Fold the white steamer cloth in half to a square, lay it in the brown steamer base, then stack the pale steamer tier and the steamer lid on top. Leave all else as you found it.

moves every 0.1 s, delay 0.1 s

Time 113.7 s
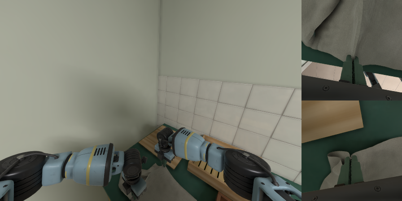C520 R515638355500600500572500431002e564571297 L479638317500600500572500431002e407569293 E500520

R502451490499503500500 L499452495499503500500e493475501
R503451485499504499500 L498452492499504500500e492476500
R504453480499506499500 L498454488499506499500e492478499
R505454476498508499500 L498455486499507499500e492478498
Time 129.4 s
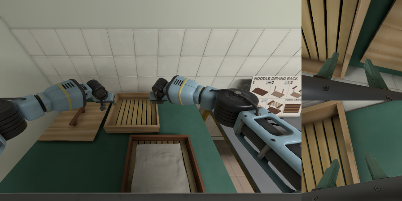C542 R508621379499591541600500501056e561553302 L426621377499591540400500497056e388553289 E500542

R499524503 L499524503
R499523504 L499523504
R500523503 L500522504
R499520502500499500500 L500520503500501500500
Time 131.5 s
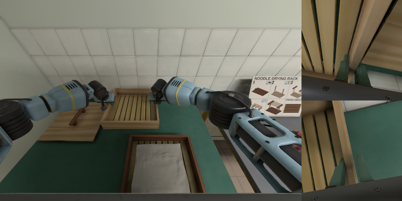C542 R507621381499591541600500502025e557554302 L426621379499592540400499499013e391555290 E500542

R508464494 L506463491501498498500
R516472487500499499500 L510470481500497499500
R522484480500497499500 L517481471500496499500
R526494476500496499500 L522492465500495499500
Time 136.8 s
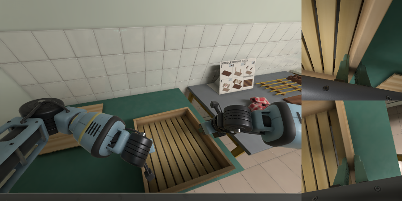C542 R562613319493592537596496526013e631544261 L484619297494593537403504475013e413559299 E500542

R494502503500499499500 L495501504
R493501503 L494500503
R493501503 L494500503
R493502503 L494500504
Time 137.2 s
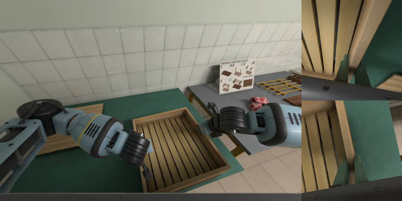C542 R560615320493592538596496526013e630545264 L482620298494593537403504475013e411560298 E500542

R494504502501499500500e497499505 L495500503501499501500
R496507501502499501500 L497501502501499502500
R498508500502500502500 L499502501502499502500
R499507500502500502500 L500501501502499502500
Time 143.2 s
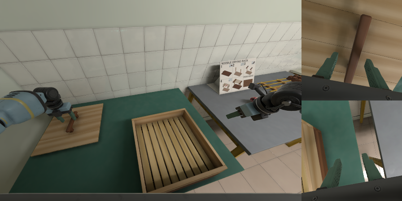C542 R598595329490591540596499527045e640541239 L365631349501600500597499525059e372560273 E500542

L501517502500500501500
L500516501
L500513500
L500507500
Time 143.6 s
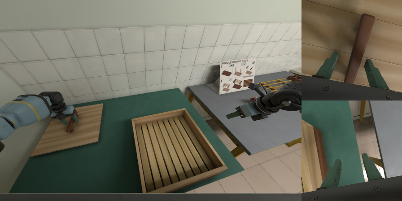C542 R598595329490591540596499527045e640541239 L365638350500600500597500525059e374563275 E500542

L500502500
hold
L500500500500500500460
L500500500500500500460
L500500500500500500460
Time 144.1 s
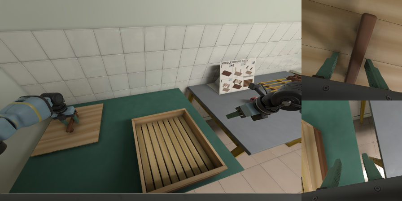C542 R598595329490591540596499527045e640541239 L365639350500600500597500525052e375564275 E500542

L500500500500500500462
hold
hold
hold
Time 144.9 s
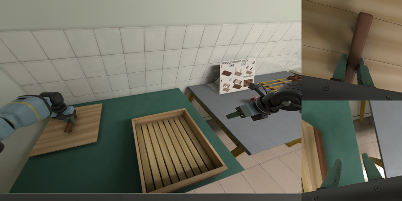C542 R598595329490591540596499527045e640541239 L365638349500600500597500525021e374563275 E500542

L513453498e487478491
L524451495e486477489
L533451492e488480490
L539453490e491483492
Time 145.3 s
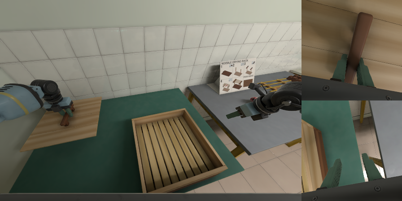C542 R598595329490591540596499527045e641541239 L372617348499600500597501525021e369555271 E500542

L542452489e494484495
L546457488e498487499
L550462488e502489503
L555473487e505493506
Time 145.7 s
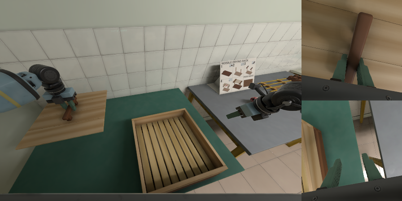C542 R598594329490591540596499527045e641541239 L391597343499600500597501525021e366548269 E500542

L559485485e508497510
L562495485e511501514
L563499485e514502517
L562501484500500499500e517503519
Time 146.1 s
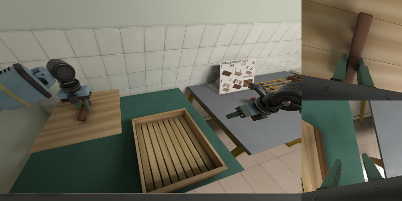C542 R598595329490591540596499527045e641541239 L416592336499600500597501525021e369546273 E500542

L562501484e521503521
L562502484e526504524
L561502484500501500500e530503525
L562502484e534503525
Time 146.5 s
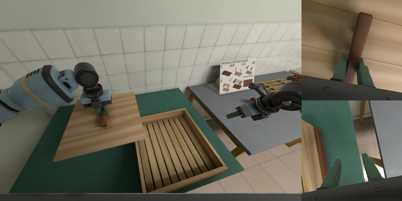C542 R598595329490591540596499527045e641541239 L443593329500600500597500526021e379548282 E500542

L561501484e537503525
L561501484e541503524
L560501484e544502522
L557500486501500499500e544500518
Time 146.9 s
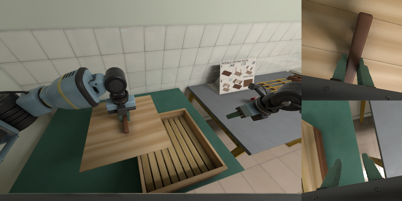C542 R598595329490591540596499527045e640541239 L470595321499600500597501525021e395550294 E500542

L552502486e542502515
L540501489e534501510
L527499493
L513498497
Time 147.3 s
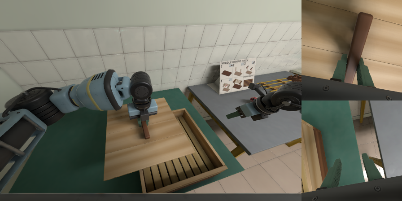C542 R597595329490591540596499527045e640541239 L490596316500600501597500526021e413550300 E500542

hold
L500499500500500500500
L500498500
L502498499
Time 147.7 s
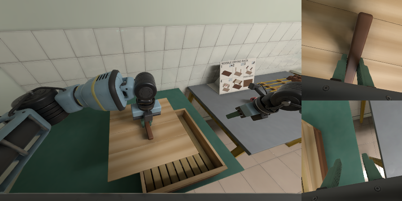C542 R598595329490591540596499527045e641541239 L493596315500600501597500526021e417550301 E500542

L511498495
L523499491499500501500
L534500487498501501500
L540500485498501501500
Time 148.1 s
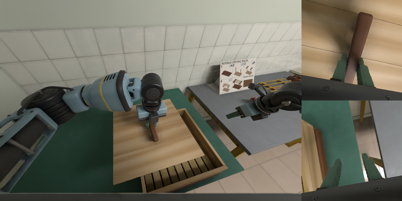C542 R598595329490591540596499527045e641541239 L500596313499600499597501526021e422550302 E500542

L541500484
L540501485498500500500
L532506488e531501498
L523511491499501500500e523503498
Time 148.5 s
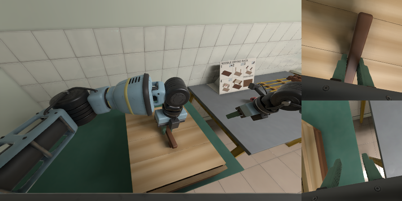C542 R598595329490591540596499527045e640541239 L517597306498600496597503525021e439551302 E500542

L511514495e511506498
L504514498500500500500e504507499
L501509502e501504499
L502505504e502503499
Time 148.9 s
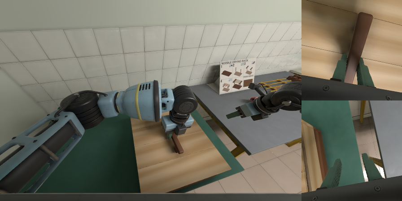C542 R598595329490591540596499527045e640541239 L522603304498600496597503525021e445553301 E500542

L503501505e503500499
L503500505e503499500
L503499506e504498500
L503500506
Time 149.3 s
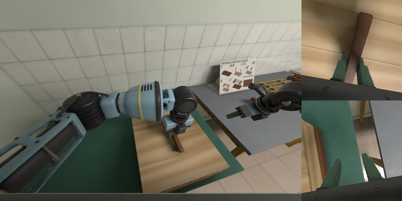C542 R598595329490591540596499527045e640541239 L523604306498600496597503525021e446554301 E500542

L502502506502500499500
L502505506503500498500
L501506505503500498500
L501505503
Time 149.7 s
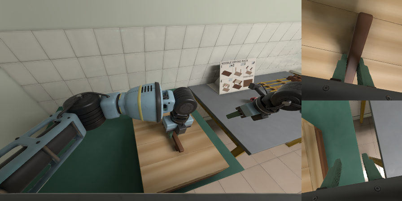C542 R598595329490591540596499527045e641541239 L523606307499600498597501525021e446555301 E500542

L501503503502500499500
hold
hold
L501499501500500500500
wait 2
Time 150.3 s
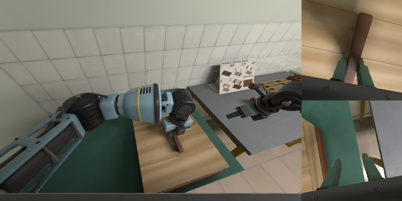C542 R598595329490591540596499527045e641541239 L523606307501600499597499525021e445555301 E500542

hold
L500499500
hold
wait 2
L500499500500500500527
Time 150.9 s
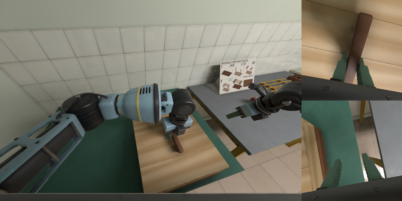C542 R598595329490591540596499527045e640541239 L523606307501600499597499525021e445555301 E500542

L500500500
hold
hold
hold
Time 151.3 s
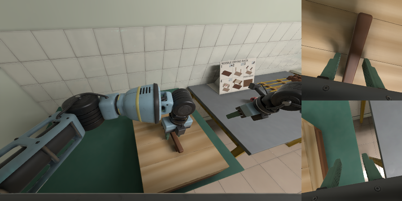C542 R598595329490591540596499527045e640541239 L523606307501600499597499525048e445555301 E500542

L500494501
L501484502501500501500
L501474502
L499466500500500500500
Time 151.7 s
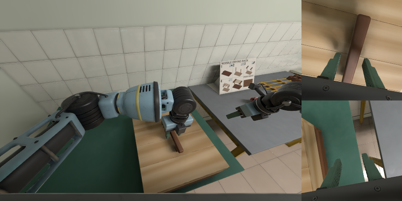C542 R598595329490591540596499527045e640541239 L523603307500600500597500525048e445554301 E500542

L488465500
L472468500
L457476500e459483504
L447484500e447479501
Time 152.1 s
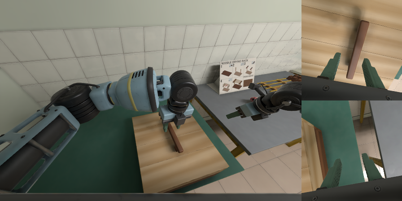C542 R597595329490591540596499527045e640541239 L517589307500600500597500525048e440547303 E500542

L443489499e443485496
L442489499e444493492
L445491499e448498489
L450492499e453499487
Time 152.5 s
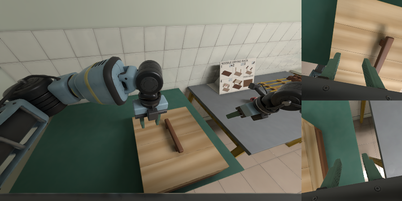C542 R598595329490591540596499527045e640541239 L493583307501600501597499525048e416541301 E500542

L459493499
L470495499
L483497500
L494499500
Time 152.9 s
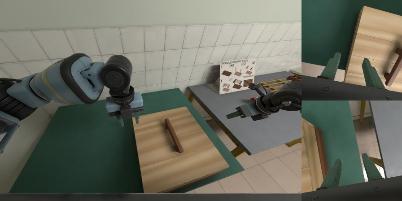C542 R598595329490591540596499527045e641541239 L475580307501600500597499525048e399540296 E500542

L499500500
hold
hold
hold
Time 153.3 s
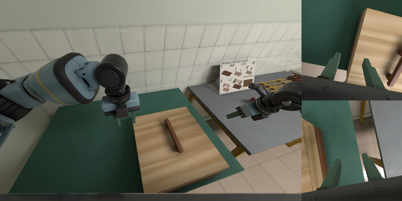C542 R598595329490591540596499527045e640541239 L473579307500600500597500525048e398540295 E500542

hold
hold
hold
hold
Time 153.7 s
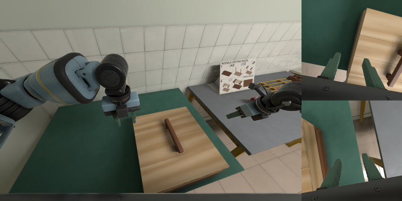C542 R598595329490591540596499527045e640541239 L473579307500600500597500525048e398540295 E500542

hold
hold
hold
hold
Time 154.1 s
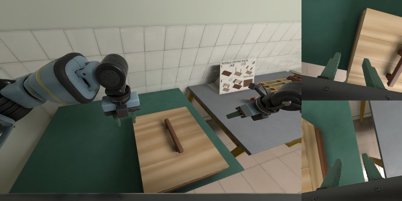C542 R598595329490591540596499527045e640541239 L473579307500600500597500525048e398540295 E500542

done
